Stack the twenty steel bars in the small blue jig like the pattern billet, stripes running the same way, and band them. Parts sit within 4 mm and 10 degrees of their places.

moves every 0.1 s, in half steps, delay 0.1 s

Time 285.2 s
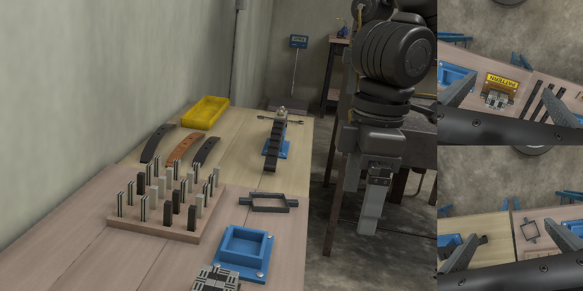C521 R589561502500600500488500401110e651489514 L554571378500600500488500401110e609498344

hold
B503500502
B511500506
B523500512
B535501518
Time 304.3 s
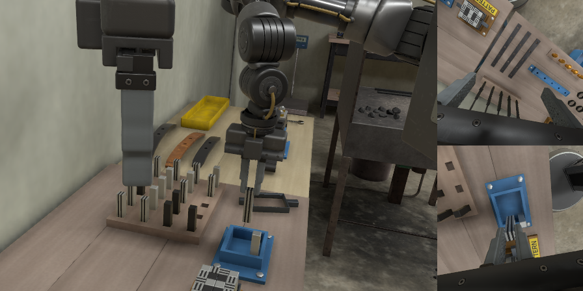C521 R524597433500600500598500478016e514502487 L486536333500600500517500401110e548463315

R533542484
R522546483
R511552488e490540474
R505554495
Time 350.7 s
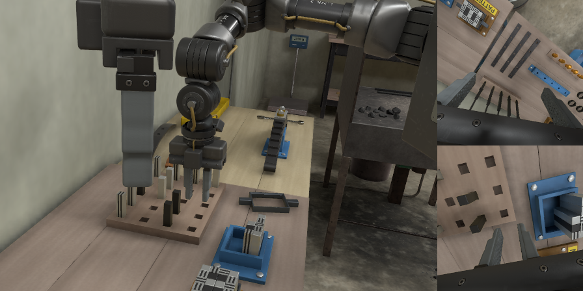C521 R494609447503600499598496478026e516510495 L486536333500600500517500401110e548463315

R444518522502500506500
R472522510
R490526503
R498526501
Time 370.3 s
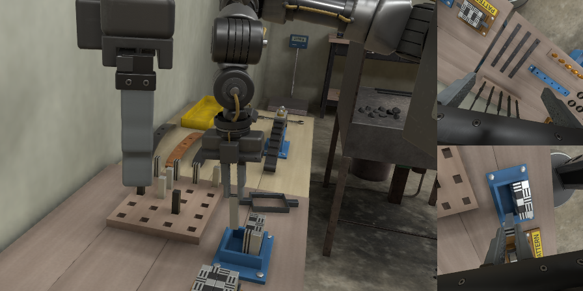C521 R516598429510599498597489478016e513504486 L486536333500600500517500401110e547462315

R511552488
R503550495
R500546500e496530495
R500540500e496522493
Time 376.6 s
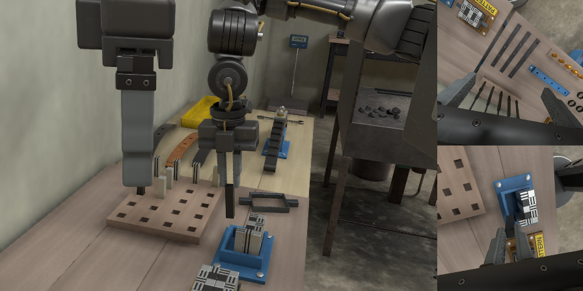C521 R513594436511599498597489478016e516502493 L486536333500600500517500401110e548463315

hold
hold
R517510495
R531524491501500502500
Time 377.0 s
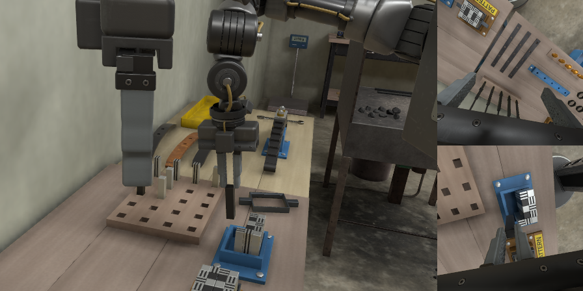C521 R513595436511599497597488478016e516502493 L486536333500600500517500401110e548463315

R531538485
R522546483
R511552488
R505552495e493534490
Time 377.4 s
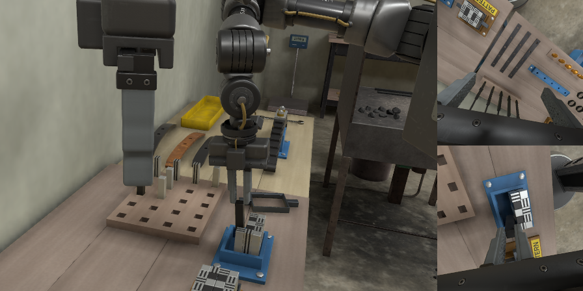C521 R519603433511599498597489478016e514508490 L486536333500600500517500401110e548463315

R502546499e495526491
R502538499
R500526500
R500516500
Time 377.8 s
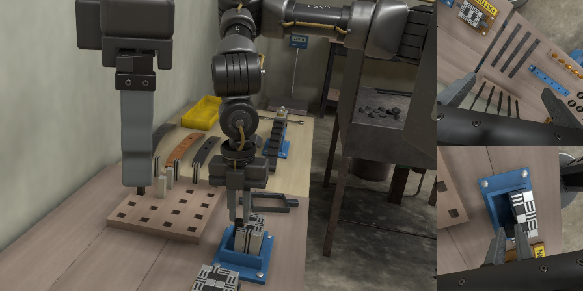C521 R519613433511599498597489478016e512514488 L486536333500600500517500401110e548463315

hold
hold
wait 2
R499500498500500500510
hold
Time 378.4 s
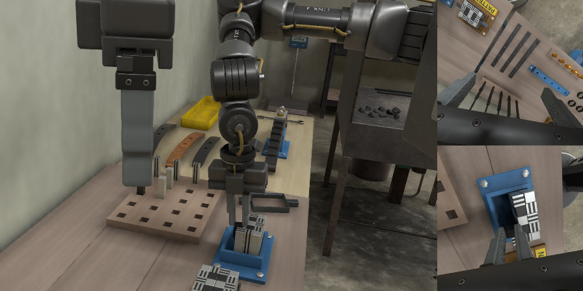C521 R519614433511599498597489478016e512516487 L486536333500600500517500401110e548463315

hold
hold
R501498502
R501490502
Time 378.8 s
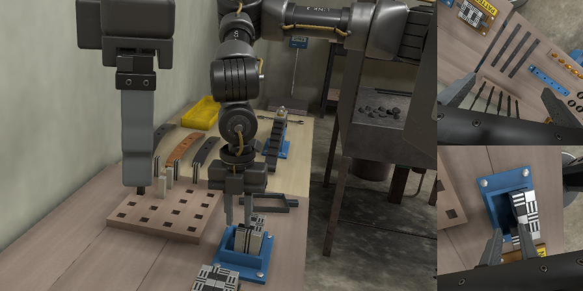C521 R519614432511599498597489478026e512516487 L486536333500600500517500401110e548463315

R501482502
R497480505
R489484513501500502500
R470486533
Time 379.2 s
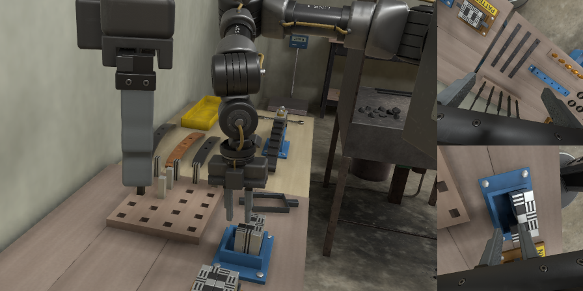C521 R518611433511599498597489478026e513514488 L486536333500600500517500401110e548463315

R451488553501500504500
R437492570501500504500
R429494580501500504500
R424496584500500506500e524484549
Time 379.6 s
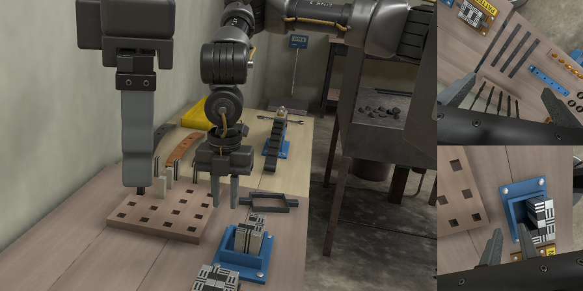C521 R509609443508600498597491478026e516511496 L486536333500600500517500401110e548463315

R424498584502500506500e522490540
R424500584502500506500e518494532
R426504583502500506500
R422502584502500506500
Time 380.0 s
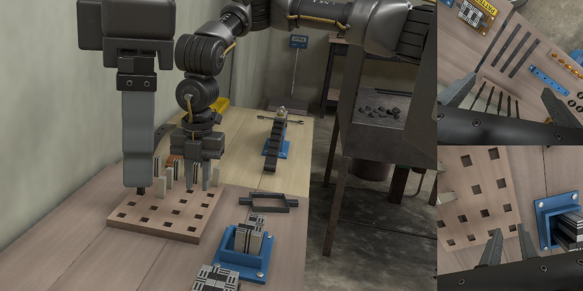C521 R492608462505600499597495478026e521509506 L486536333500600500517500401110e547462314

R428510583502500506500
R432510575502500506500
R443512564502500506500
R461514540
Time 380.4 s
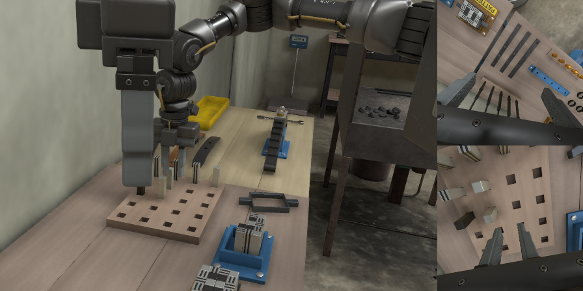C521 R479610477502600499598498478026e522511508 L486536333500600500517500401110e547462314

R479518521
R493522506
R501524502
R500516500
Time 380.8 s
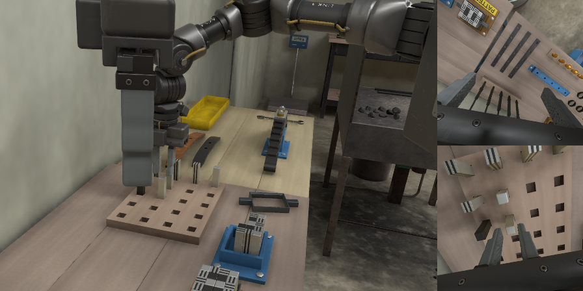C521 R473613483500600499598500478026e521514507 L486536333500600500517500401110e547462314

hold
hold
hold
hold
R502500499501500502487
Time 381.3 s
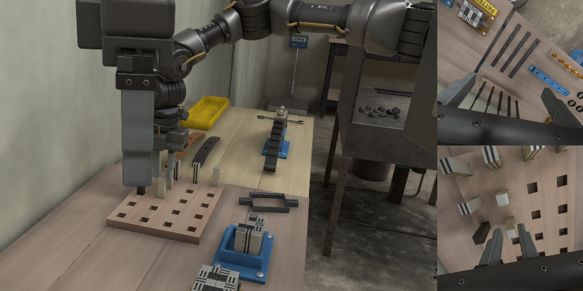C521 R473616483500600500598500478026e521515506 L486536333500600500517500401110e547462314

hold
R500500500
hold
R499498498
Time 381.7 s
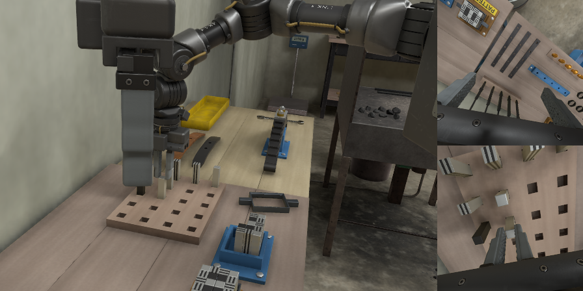C521 R473616483499600500598501478016e521515507 L486536333500600500517500401110e547462314

R499490498
R500480500500500500496
R500464500
R502454499
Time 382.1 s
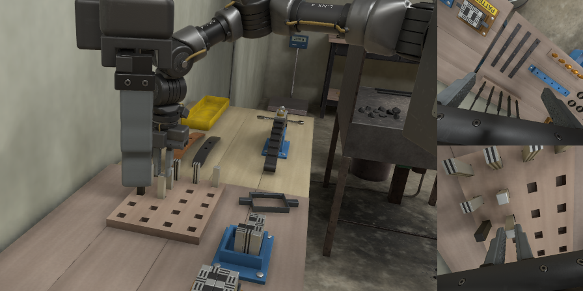C521 R473613483499600500598500478016e521514507 L486536333500600500517500401110e547462314

R505454495
R513460488499500498500
R527466471
R543468454499500496500
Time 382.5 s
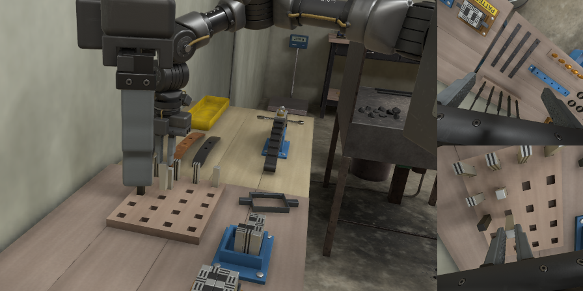C521 R475605481500600500598500478016e523509509 L486536333500600500517500401110e547462314

R557472438498500494500
R566474431498500494500e498482492
R567476429498500494500
R567478427498500494500
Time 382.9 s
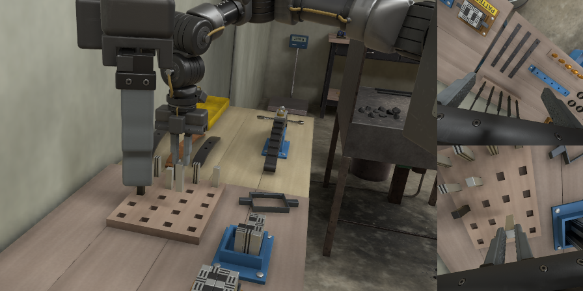C521 R487599469503600499598497478016e523506509 L486536333500600500517500401110e547462314

R569482426498500494500
R569486428498500494500
R569488428498500494500
R567490429498500494500e481492464
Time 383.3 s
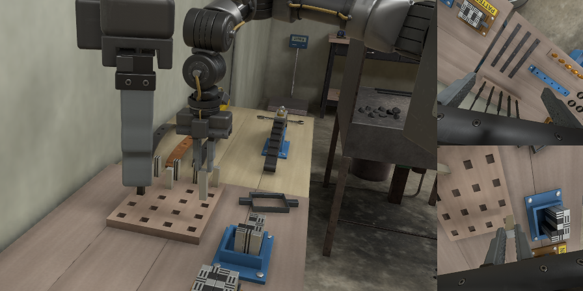C521 R501596454506600498597494478016e522504506 L486536333500600500517500401110e547462314

R561492435498500494500
R551494446
R533496464499500496500
R519496480
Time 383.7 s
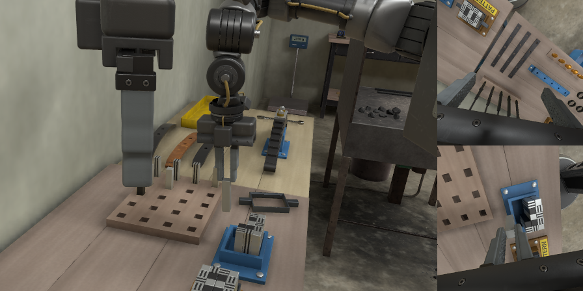C521 R513594441509600498597491478016e517503498 L486536333500600500517500401110e547462314

hold
hold
R500500500
hold
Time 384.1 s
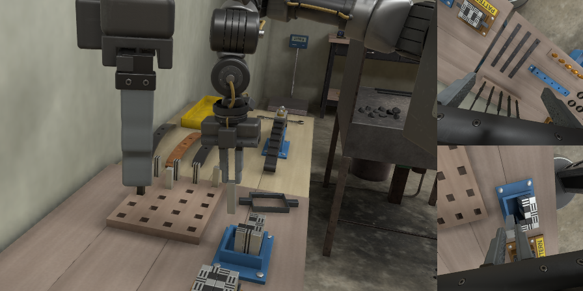C521 R514594440510599497597490478016e517503497 L486536333500600500517500401110e547462314

R504502499
R517510495
R531524491
R531538485
R522546483
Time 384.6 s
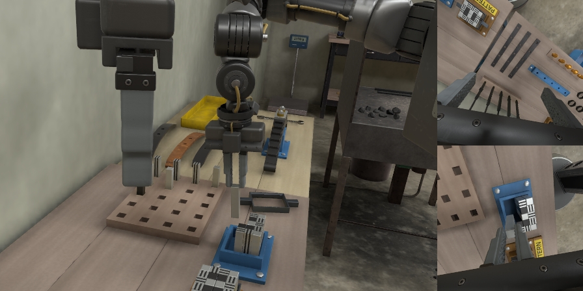C521 R517597439510599497597490478016e517505497 L486536333500600500517500401110e547462314

R511552487
R505552495
R502548499e494528493
R500538500
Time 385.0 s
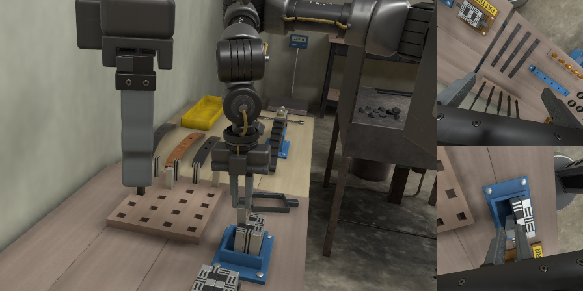C521 R520607437510599498597490478016e515513493 L486536333500600500517500401110e547462314

R499526498
R502516499
hold
hold
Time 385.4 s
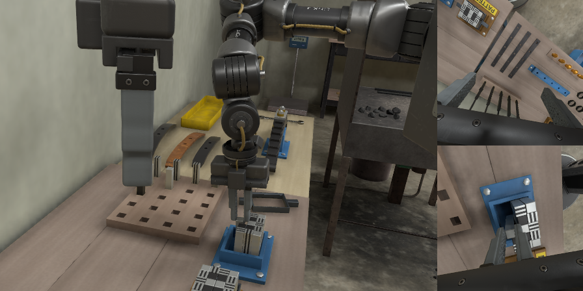C521 R520614437510599498597490478016e514517492 L486536333500600500517500401110e547462314

hold
hold
R500500500500500500510
hold
hold
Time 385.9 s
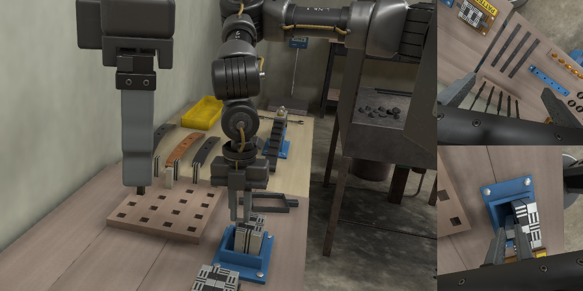C521 R520614437510599497597490478018e514517492 L486536333500600500517500401110e547462314

hold
R502498499
R502490499
R500482500
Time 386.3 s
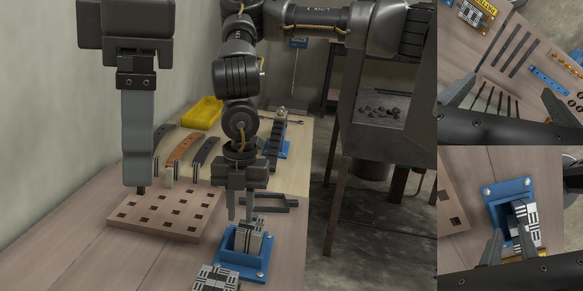C521 R520614437510599497597490478026e514517492 L486536333500600500517500401110e547462314

R493480504
R487484512
R466488528501500502500
R444490545501500504500
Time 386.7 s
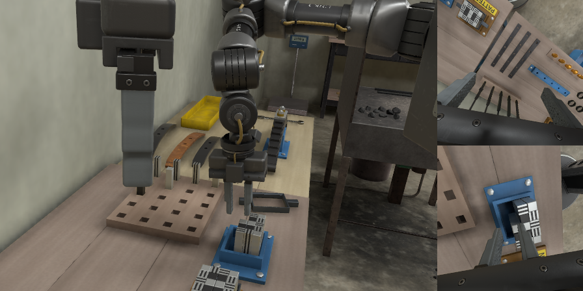C521 R518610438510599497597490478026e515515494 L486536333500600500517500401110e547462314

R428492560501500504500
R421492566501500504500
R414494572501500504500e516488529
R414496570501500504500e512488520
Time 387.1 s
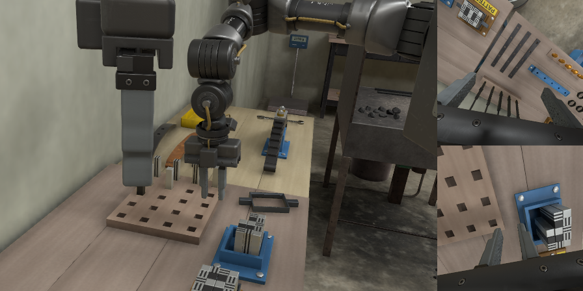C521 R503609451507600498597492478026e518513501 L486536333500600500517500401110e547462314

R414498570502500506500e508490514
R416500570
R414502570502500506500
R415506568502500506500
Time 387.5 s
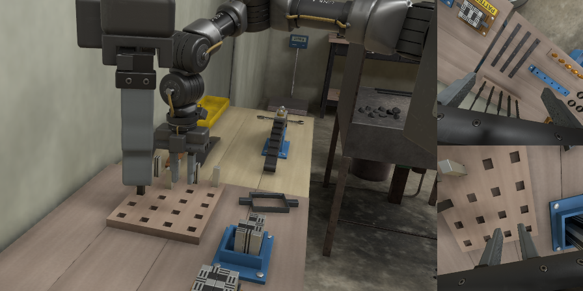C521 R485608465505600499597495478026e520511504 L486536333500600500517500401110e547462314

R415506568502500506500
R415508568
R424510561504500505500
R436512552
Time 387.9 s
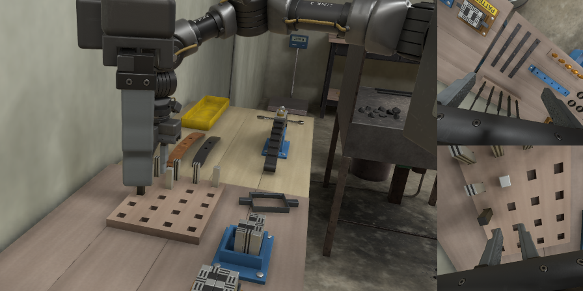C521 R467610480502600499598498478026e518513501 L486536333500600500517500401110e547462314

R457514533501500504500
R478518519
R491522507
R498524501
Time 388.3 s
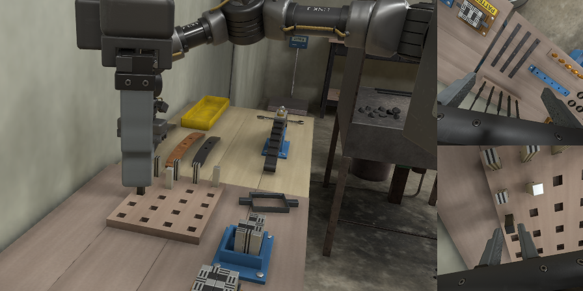C521 R460613486500600500598500478026e515517495 L486536333500600500517500401110e547462314

R501516498
R499506498
hold
R502500499
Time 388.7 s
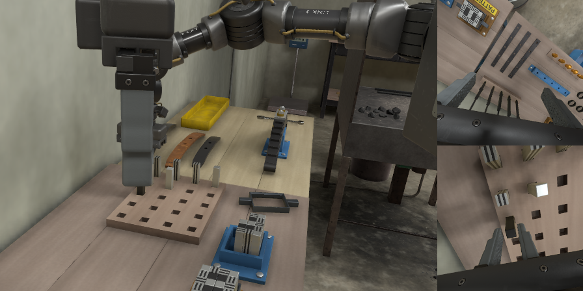C521 R459616486500600500598500478026e515519494 L486536333500600500517500401110e547462314

hold
hold
R500500500501500502487
hold
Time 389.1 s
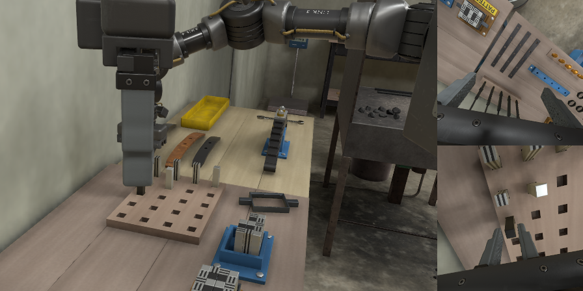C521 R460616486500600500598500478026e515519494 L486536333500600500517500401110e547462314

hold
hold
R500496500
R500490500
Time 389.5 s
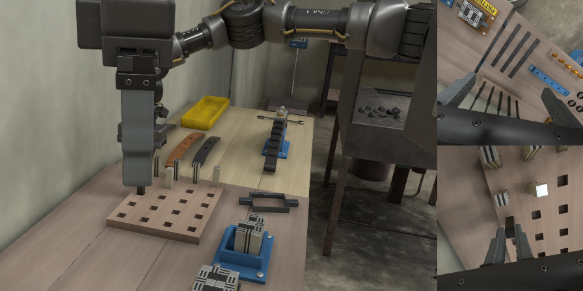C521 R460616486499600500598501478016e515519495 L486536333500600500517500401110e547462314

R500480500500500500496
R500464500
R502454499e501464504
R507454494e504464507 Le500500500
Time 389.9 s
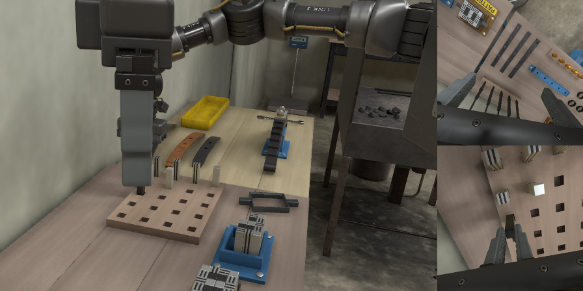C521 R459611486499600500598501478016e516517496 L486536333500600500517500401110e547462314

R514462490499500498500e506468513
R533472476
R547468462499500496500
R567474450499500496500
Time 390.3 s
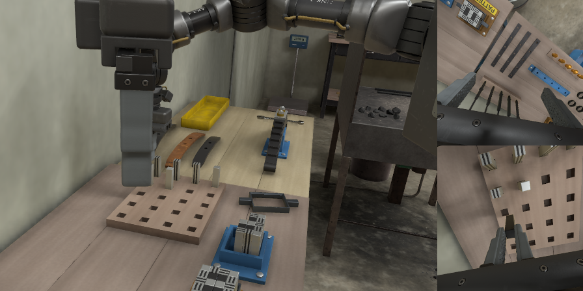C521 R464604483500600500598500478016e517510499 L486536333500600500517500401110e547462314

R577474443498500494500
R581476440
R581480440498500494500
R578484438498500494500
